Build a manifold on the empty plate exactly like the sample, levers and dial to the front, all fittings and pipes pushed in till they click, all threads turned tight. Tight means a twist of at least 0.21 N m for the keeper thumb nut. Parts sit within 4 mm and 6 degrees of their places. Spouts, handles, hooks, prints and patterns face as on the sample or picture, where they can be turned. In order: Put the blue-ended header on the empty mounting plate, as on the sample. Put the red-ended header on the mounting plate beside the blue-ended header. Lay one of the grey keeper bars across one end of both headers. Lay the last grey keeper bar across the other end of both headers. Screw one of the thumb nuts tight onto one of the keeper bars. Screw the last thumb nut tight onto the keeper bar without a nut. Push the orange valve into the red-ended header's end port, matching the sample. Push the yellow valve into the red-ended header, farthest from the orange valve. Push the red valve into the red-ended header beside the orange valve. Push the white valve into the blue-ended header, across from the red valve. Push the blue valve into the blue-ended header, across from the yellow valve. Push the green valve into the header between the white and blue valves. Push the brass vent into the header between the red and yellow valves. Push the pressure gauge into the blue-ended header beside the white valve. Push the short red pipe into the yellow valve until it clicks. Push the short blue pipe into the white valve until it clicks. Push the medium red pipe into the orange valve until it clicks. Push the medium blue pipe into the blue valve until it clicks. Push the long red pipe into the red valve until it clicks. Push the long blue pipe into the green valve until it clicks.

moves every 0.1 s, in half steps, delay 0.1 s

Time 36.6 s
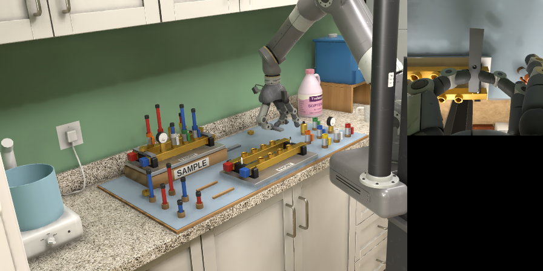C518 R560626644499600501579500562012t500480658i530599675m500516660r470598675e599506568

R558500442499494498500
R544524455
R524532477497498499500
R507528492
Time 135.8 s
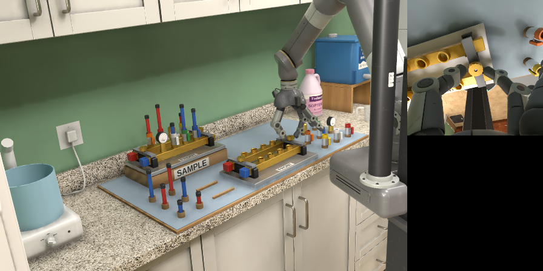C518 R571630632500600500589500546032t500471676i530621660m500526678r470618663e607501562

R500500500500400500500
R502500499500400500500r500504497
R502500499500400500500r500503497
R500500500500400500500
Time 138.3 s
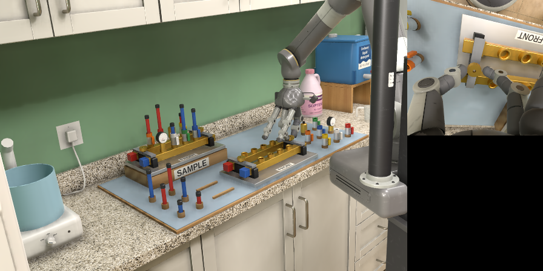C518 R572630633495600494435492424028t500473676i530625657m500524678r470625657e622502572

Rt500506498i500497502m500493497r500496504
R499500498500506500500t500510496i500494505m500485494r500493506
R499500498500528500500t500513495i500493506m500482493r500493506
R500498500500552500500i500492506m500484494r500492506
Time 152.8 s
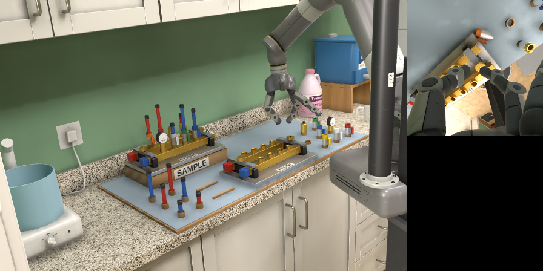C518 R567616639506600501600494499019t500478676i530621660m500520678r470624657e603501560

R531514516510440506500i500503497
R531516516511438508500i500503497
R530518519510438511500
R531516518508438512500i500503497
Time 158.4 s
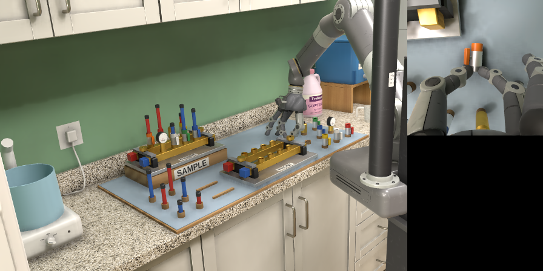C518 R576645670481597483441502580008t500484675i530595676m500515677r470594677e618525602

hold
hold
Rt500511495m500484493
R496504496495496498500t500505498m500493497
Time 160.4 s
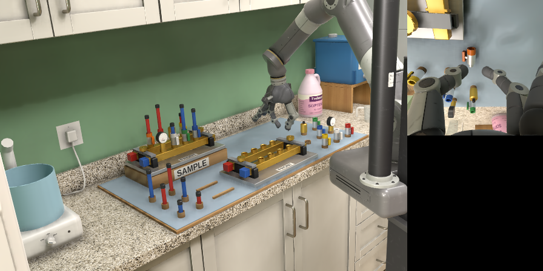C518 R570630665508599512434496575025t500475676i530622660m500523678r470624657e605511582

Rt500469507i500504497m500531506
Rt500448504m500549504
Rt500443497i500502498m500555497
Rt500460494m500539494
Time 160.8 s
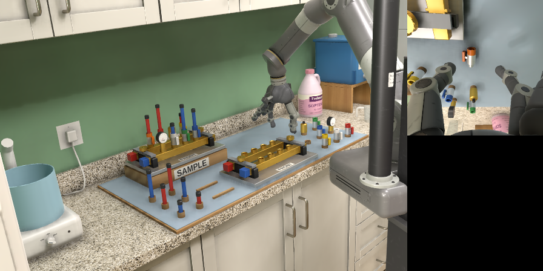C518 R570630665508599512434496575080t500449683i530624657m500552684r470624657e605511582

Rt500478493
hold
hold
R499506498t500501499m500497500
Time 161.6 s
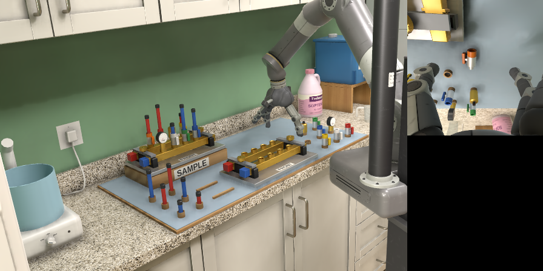C518 R570634664510599513434496575136t500419677i530625657m500578679r470624657e604512582

R511522490528502479500t500507499m500489499
R507520487528502479500t500506500m500488500
R507520492522502482500t500507500m500488500
R505518497t500507500m500487500
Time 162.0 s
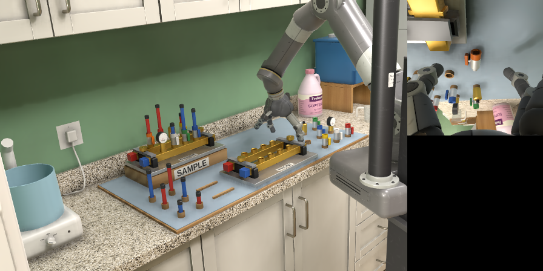C518 R572639663521594528434492575117t500426676i530625657m500567678r470624657e596512577

R502512499t500508500m500488500
R502508499502500499500t500508500m500488500
Rt500509500m500488495
Rt500509500m500488490
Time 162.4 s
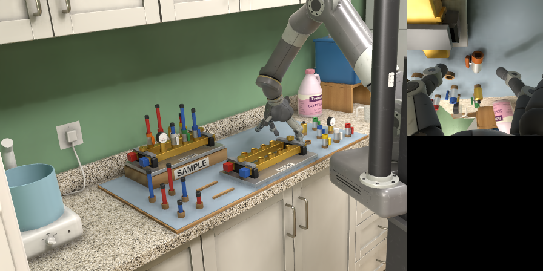C518 R573642663525591533434491575095t500434676i530625657m500552678r470624657e592513576

Rt500510499m500486483
Rt500510500m500495493
Rt500510500m500496493
Rt500512493
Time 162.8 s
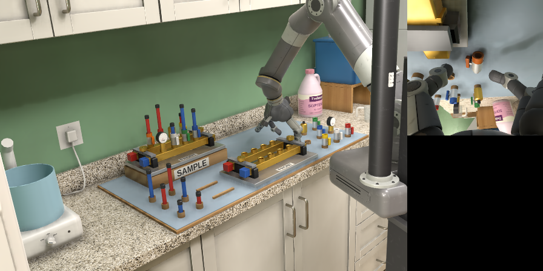C518 R573642663525591533434491575067t500446676i530625657m500536664r470624657e591513576

Rt500512488m500498496
Rt500511484
R500502500t500511491i500499501m500495498r500499501
R501512502t500498501i500499500m500501500r500501500
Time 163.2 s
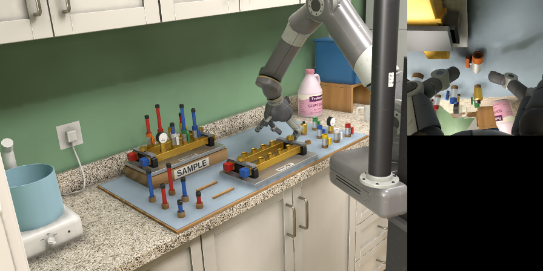C518 R573642663525591533434491575051t500459666i530625657m500534660r470624657e591513576

R501522502t500499499m500501500
R501530502t500500496i500501500m500501500
R500532500t500505499i500498502m500491497r500497503
R499526498t500500501i500501500m500501501r500500499
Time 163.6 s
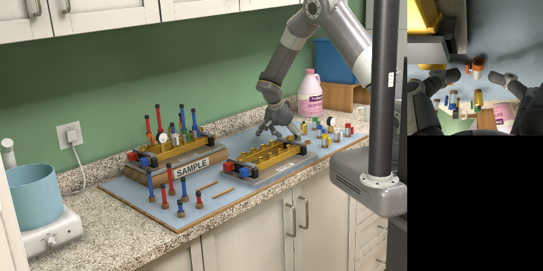C518 R573647663525591533434491575047t500463659i530624657m500533660r470624657e590515578

R500516500t500499500m500503501r500501499
R498508501t500499499
Rt500499498
hold
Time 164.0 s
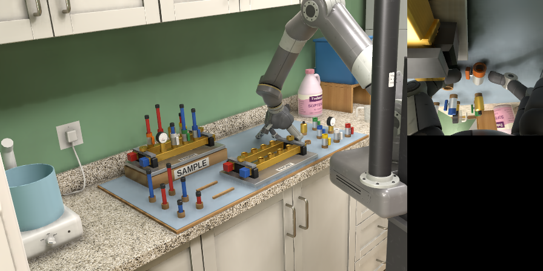C518 R573649663526591533434492575047t500464658i530625657m500534660r470625657e588516579

Rt500500499
Rt500505500m500494500
Rt500512500m500488500
R499502498500498500500t500511501m500488500
Rt500512500m500490500
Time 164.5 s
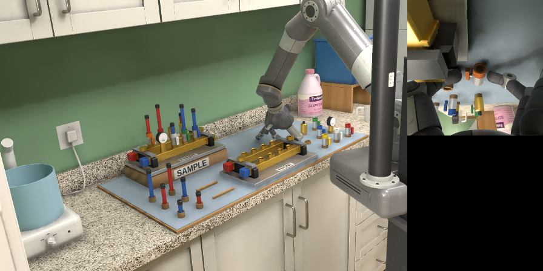C518 R573650663526591533434492575039t500467657i530625657m500529660r470625657e588517579

Rt500499499i500499501m500499498r500499501
Rt500503497i500496503m500491494r500495504
Rt500507495i500492506m500484490r500493506
Rt500509496i500492506m500483492r500493506
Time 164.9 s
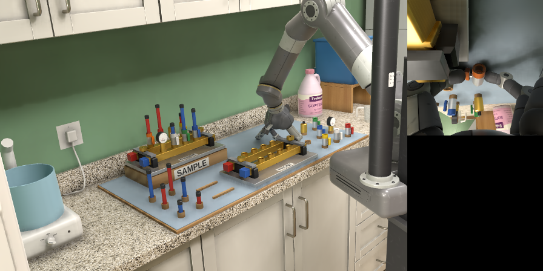C518 R573650663525591533434492574031t500471658i530624657m500526660r470625657e588516579

R500500500501502502500t500511496i500492506m500483493r500492506
Ri500492506m500485494r500492506
R500500500t500512496i500492506m500484494r500492506
R500494500t500512495i500492505r500492505
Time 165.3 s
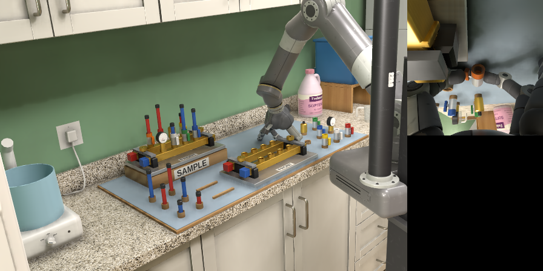C518 R573650663525591533434491575029t500471657i530616664m500523658r470614666e588516579

R500486500i500492505r500492505
R500476500i500492505
R500468500t500509495i500492505m500488495r500493504
R500466500t500506497i500492505m500494499
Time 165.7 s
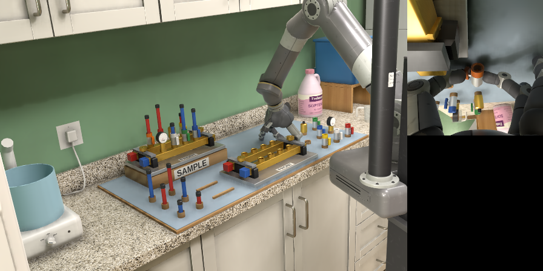C518 R573647663525591533434491575027t500472658i530608669m500522658r470605672e590515578

R500474500i500492504
R501486502t500507496i500492504m500492498r500497501
Rt500509496i500494503m500489496
Rt500510495i500496502m500487495r500498501
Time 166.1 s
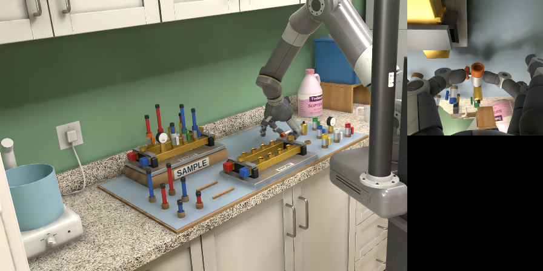C518 R573641663525591533434491575028t500472658i530598674m500523659r470599675e592513576

Rt500511494m500486494r500497501
R500496500t500512493m500485493
R499486498t500515493m500482493
R496474493496498502500r500499500
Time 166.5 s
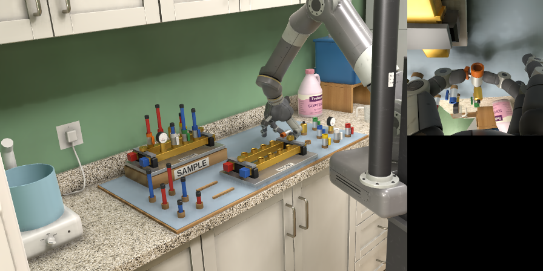C518 R573641663525591533434491575027t500472658i530595676m500522659r470596676e592513576

R486458482489494510500
R477452467479488520500
R464460447465480529500
R451472435455476534500
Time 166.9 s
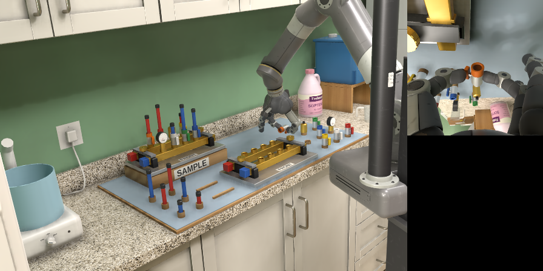C518 R570635660519594528432492573027t500472659i530595676m500522659r470594676e599508573

R445476431449474537500
R442476431447474536500
R441476429446474534500
R440478430444474531500
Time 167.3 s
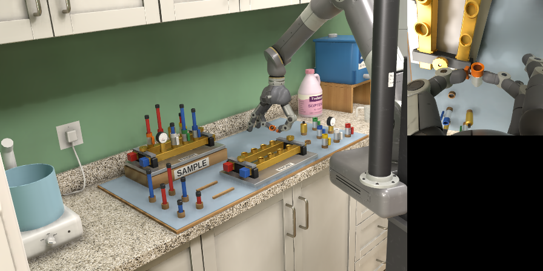C518 R558628643490599492420497560027t500472659i530595676m500522660r470594676e610507578

R440480430440474528500
R440480430439474526500
R440480430438474525500
R439482428438474520500
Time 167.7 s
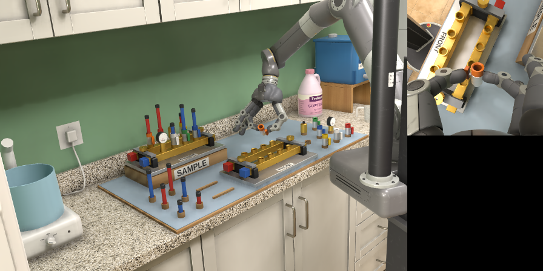C518 R544623627476583450410501543027t500472659i530595676m500522660r470594676e612517592

R439484428438474516500
R443492432442476514500
R454514445452482511500
R467532461465486506500
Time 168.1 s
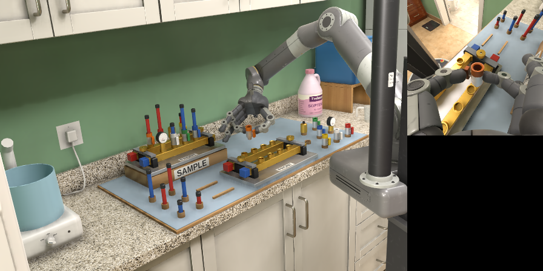C518 R533619612480555419403503526027t500472659i530595676m500522660r470594676e606536608

R483534480t500515491m500483493
R496526493494500501500
hold
R501504502
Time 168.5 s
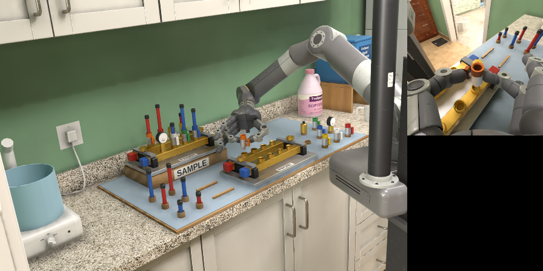C518 R527625605485536408402504517027t500472659i530595676m500522660r470594676e601548614

hold
hold
R501506502497500499500
R502512504493500499500
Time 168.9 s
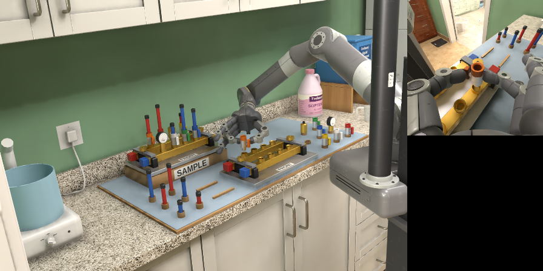C518 R527625605485536408402504518027t500472659i530595676m500522660r470594676e601549614

R500514504493500499500
R501512502
R501512497m500484494
R500510500
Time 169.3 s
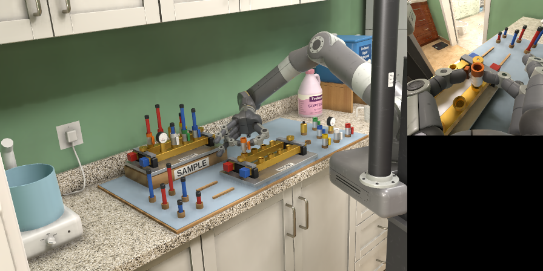C518 R527628606485532406402505517027t500472659i530595676m500522660r470594676e601553616

R500506500
hold
hold
hold
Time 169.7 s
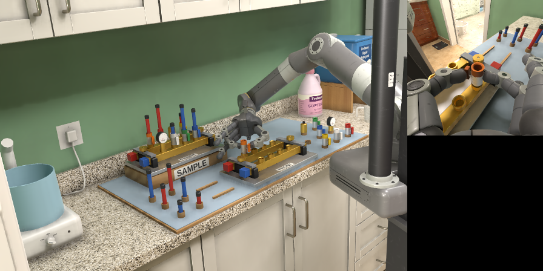C518 R527629606485532406402505517027t500472659i530595676m500522660r470594676e601554617

R501500502500498500500t500512493m500487496
Rt500504498m500495499
Rt500499500m500501500
Rt500498500m500502500
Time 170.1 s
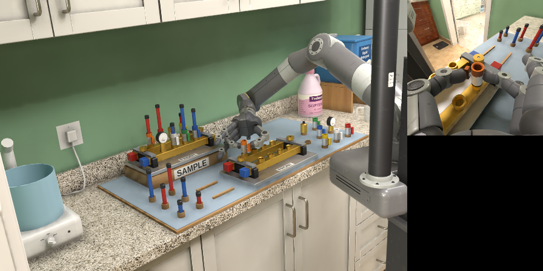C518 R527629606486532406401505517027t500472659i530595676m500523660r470594676e600554617

Rt500496500m500503500
Rt500495500m500504500
Rt500494499i500515492m500507499r500514493
Rt500496499i500517491m500506500r500517491
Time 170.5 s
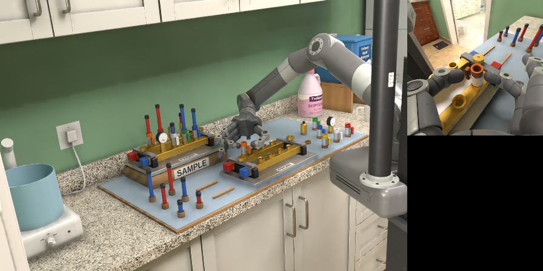C518 R527629606486532406401505517035t500468659i530595676m500527660r470595676e600554617

Ri500520488r500520488
R500496500i500516489m500502500r500517488
R500486500i500512490r500513490
R499474498502498499500
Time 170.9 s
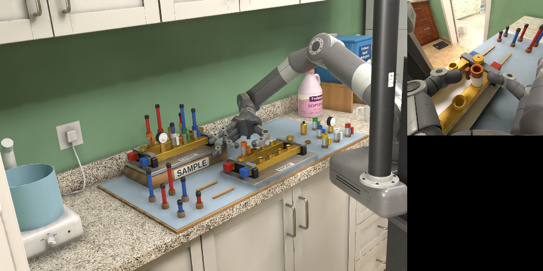C518 R527629606486532406402505517043t500465658i530619662m500532660r470618662e600554617

R499450498511492499500t500501500i500504497r500504496
R497434499522486500500t500501500i500503497
R497442499538476501500i500505496
R496462497550466502500
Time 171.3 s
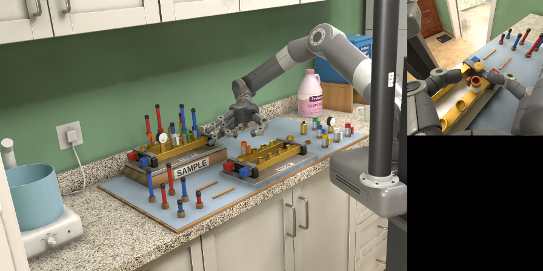C518 R527618606493543410401504510043t500466658i530622659m500532660r470624657e600546613

R494480496556462505500r500501500
R494490496558462509500
R498494496557462511500
R499494498556462517500
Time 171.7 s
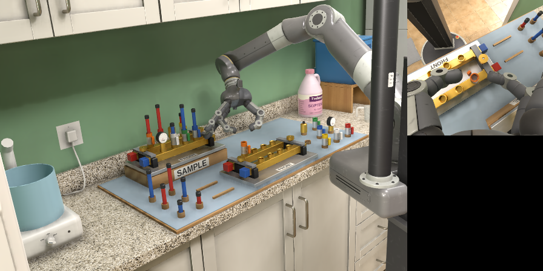C518 R526615606512577437402501483043t500466658i530625657m500532660r470626656e596530600

R498494496554462522500
R500494496551464526500
R502496495548464529500
R503498496545464531500
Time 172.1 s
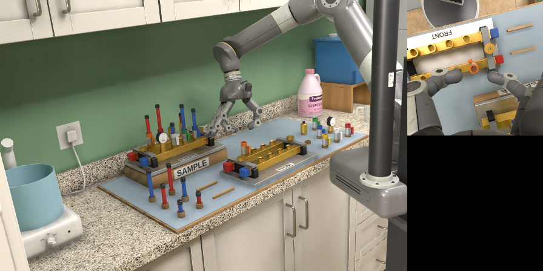C518 R526614606509596475411497455043t500466658i530625657m500532660r470625657e600514584

R504504498533474526500
R502508499520486517500
R499508503508494507500
hold
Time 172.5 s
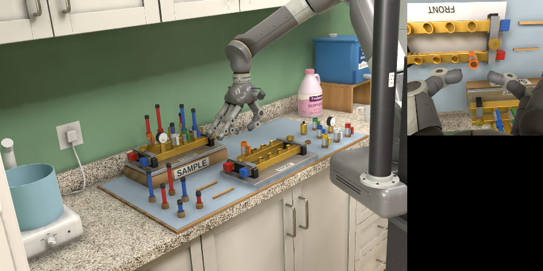C518 R526615606497600496420495440043t500466658i530625657m500532660r470625657e609504570

hold
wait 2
Rt500493508m500507507
Rt500478517m500525517
Rt500458519m500545518
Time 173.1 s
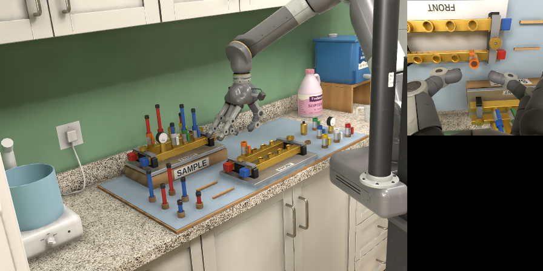C518 R526616606496600497420495440051t500462662i530625657m500536665r470625657e609503570

Rt500452511m500548510
Rt500466503
Rt500480498m500515498
Rt500491498m500504499
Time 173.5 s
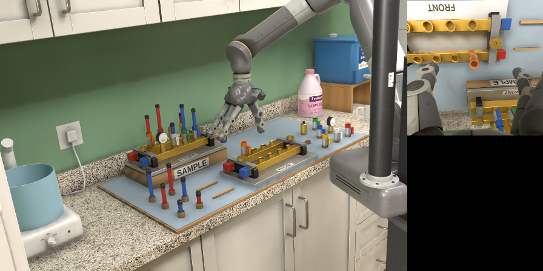C518 R526616606496600497420495440152t500413678i530625657m500588679r470625657e609503570

hold
R500498500t500502499m500496500
R500494500t500511500m500488500
R500492500
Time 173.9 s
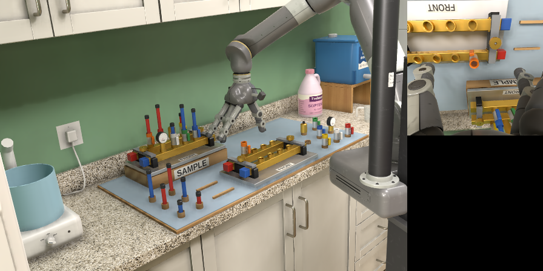C518 R526616606496600497420495440152t500410677i530625657m500587679r470625657e609503570

R501502497t500510499m500490499
R503514496t500508499m500490499
R501518497500498500500t500507499m500489500
R500512500t500506499m500488500
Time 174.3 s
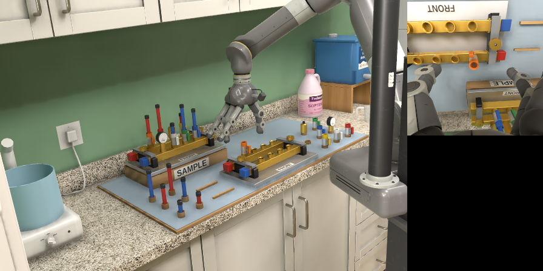C518 R526617606496600497420495440126t500423676i530625657m500572678r470625657e609503570

R500506500t500507500m500487500
Rt500508500m500488500
Rt500508500m500488500
Rt500509500m500488500
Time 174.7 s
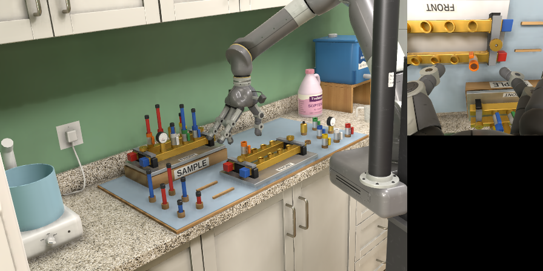C518 R526618606496600497421495439106t500429676i530625657m500559678r470625657e608504571

Rt500509500m500488500
Rt500509500m500488500
R500502500t500510500m500488500
R501514502t500510500m500488500
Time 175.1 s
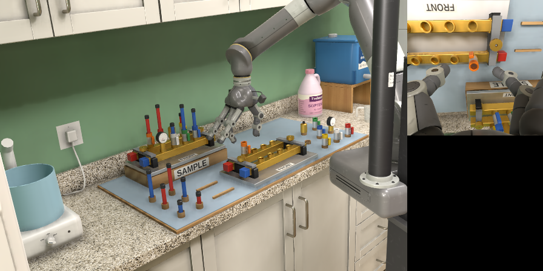C518 R526618606496600497421495439080t500440676i530625657m500543678r470625657e609504571

R501526502t500510500m500488500
R500530500t500511500m500489500
R500526500t500512500m500495500
R500514500t500512500m500496500
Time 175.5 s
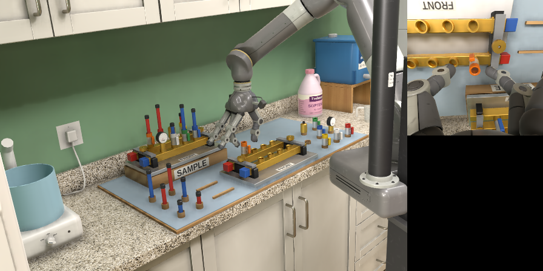C518 R526623606496600497421495439054t500452676i530625657m500529678r470625657e607505573

R502504499t500512500
Rt500512500
Rt500501500m500498500
Rt500509497i500497503m500485495r500498502
